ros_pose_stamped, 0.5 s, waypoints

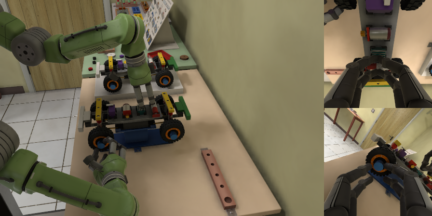R 361 -42 78, -15 97 -18, 72 23 65, 26, tips 18 -21 147, 18 21 147, -18 20 146, -18 -20 147. L 507 71 165, 17 1 -98, 1 100 1, 0, tips 18 3 145, 18 -6 145, -18 -5 145, -18 4 146. Base. Camera 431 -670 670, 14 80 -58, 99 -17 0
right_pose: {position: {x: 0.3611, y: -0.0415, z: 0.0778}, orientation: {x: -0.261, y: -0.722, z: -0.564, w: 0.305}}
right_gripper: {position: 0.0260}
right_thumb: {thumb_x: 0.0185, thumb_y: -0.0208, thumb_z: 0.1465}
right_index: {index_x: 0.0184, index_y: 0.0212, index_z: 0.1466}
right_middle: {middle_x: -0.0184, middle_y: 0.0197, middle_z: 0.1464}
right_ring: {ring_x: -0.0184, ring_y: -0.0203, ring_z: 0.1465}
left_pose: {position: {x: 0.5066, y: 0.0710, z: 0.1647}, orientation: {x: 0.006, y: 0.996, z: 0.006, w: 0.087}}
left_gripper: {position: 0.0000}
left_thumb: {thumb_x: 0.0180, thumb_y: 0.0030, thumb_z: 0.1449}
left_index: {index_x: 0.0184, index_y: -0.0057, index_z: 0.1450}
left_middle: {middle_x: -0.0184, middle_y: -0.0047, middle_z: 0.1453}
left_ring: {ring_x: -0.0184, ring_y: 0.0043, ring_z: 0.1456}
base: {forward: 0.0000, left: 0.0000, turn_left: 0.000}

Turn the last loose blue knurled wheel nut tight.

right_pose: {position: {x: 0.3669, y: -0.0384, z: 0.0939}, orientation: {x: 0.115, y: -0.754, z: -0.645, w: -0.039}}
right_gripper: {position: 0.0181}
right_thumb: {thumb_x: 0.0185, thumb_y: -0.0159, thumb_z: 0.1465}
right_index: {index_x: 0.0184, index_y: 0.0162, index_z: 0.1465}
right_middle: {middle_x: -0.0184, middle_y: 0.0154, middle_z: 0.1465}
right_ring: {ring_x: -0.0184, ring_y: -0.0156, ring_z: 0.1468}
left_pose: {position: {x: 0.5050, y: 0.0719, z: 0.1534}, orientation: {x: 0.004, y: 0.996, z: 0.008, w: 0.087}}
left_thumb: {thumb_x: 0.0182, thumb_y: -0.0266, thumb_z: 0.1247}
left_index: {index_x: 0.0184, index_y: 0.0360, index_z: 0.1127}
left_middle: {middle_x: -0.0184, middle_y: 0.0354, middle_z: 0.1129}
left_ring: {ring_x: -0.0184, ring_y: -0.0358, ring_z: 0.1131}
base: {forward: -0.0001, left: 0.0000, turn_left: 0.000}
